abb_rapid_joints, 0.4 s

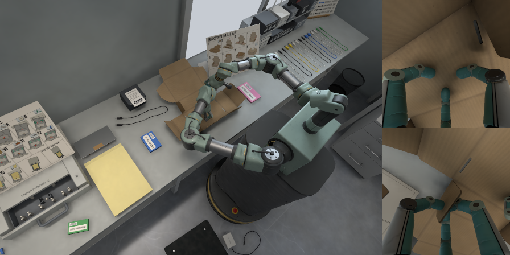R joints 86 15 -90 83 -139 102 131, 593 -40 60, 25 -1 -97, 6 100 0, 0, tips 0 -12 132, 3 3 133, -7 3 133. L joints 73 29 -80 98 -142 114 116, 501 126 2, 0 -1 -100, 6 100 -1, 44, tips 0 29 132, 27 -15 132, -25 -16 132. Torso joints 295. Base. Camera 102 771 1190, 28 -40 -87, -67 -73 12
T_ROB_R: MoveAbsJ [86.3,15.1,-89.6,83.3,-139.1,101.7,130.9], vmax, fine, tool0;
T_ROB_R: g_MoveTo 0.0;
T_ROB_R: Set_thumb [0.0,-12.0,132.0];
T_ROB_R: Set_index [2.8,2.5,132.9];
T_ROB_R: Set_middle [-7.0,2.6,133.0];
T_ROB_L: MoveAbsJ [73.5,29.5,-80.0,97.7,-141.7,113.9,115.5], vmax, fine, tool0;
T_ROB_L: g_MoveTo 43.7;
T_ROB_L: Set_thumb [0.0,29.3,132.3];
T_ROB_L: Set_index [26.6,-15.2,132.2];
T_ROB_L: Set_middle [-24.9,-16.1,132.2];
Set_torso [295.1];
Set_base [0.0,0.0,0.0];

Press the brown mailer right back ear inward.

T_ROB_R: MoveAbsJ [86.7,17.9,-90.7,97.8,-145.1,104.4,141.5], vmax, fine, tool0;
T_ROB_R: g_MoveTo 13.1;
T_ROB_R: Set_thumb [0.0,3.1,119.6];
T_ROB_R: Set_index [-18.8,-11.2,108.0];
T_ROB_R: Set_middle [15.7,-9.3,109.2];
T_ROB_L: MoveAbsJ [72.3,29.3,-80.5,96.8,-142.4,112.9,115.6], vmax, fine, tool0;
T_ROB_L: g_MoveTo 53.3;
T_ROB_L: Set_thumb [0.0,32.7,134.6];
T_ROB_L: Set_index [26.5,-21.0,136.4];
T_ROB_L: Set_middle [-29.8,-19.1,136.2];
Set_base [-0.1,0.1,0.0];
